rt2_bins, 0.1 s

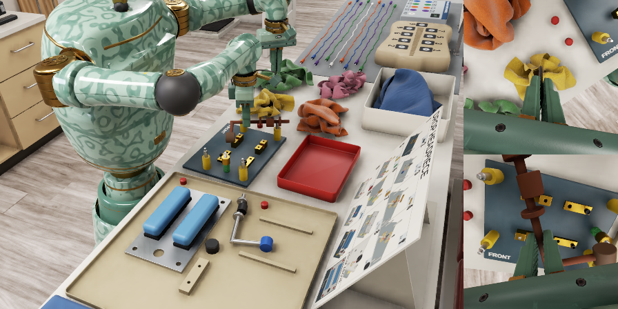R 424 62 110, 0 0 -100, 38 -93 0, 9. L 427 282 180, -1 0 -100, -82 -58 1, 4. Base. Camera 881 -894 737, -39 72 -57, 90 44 -6

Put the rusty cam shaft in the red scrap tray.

0 147 123 128 128 129 158 255 128 128 128 128 128 128 255 128 128 128
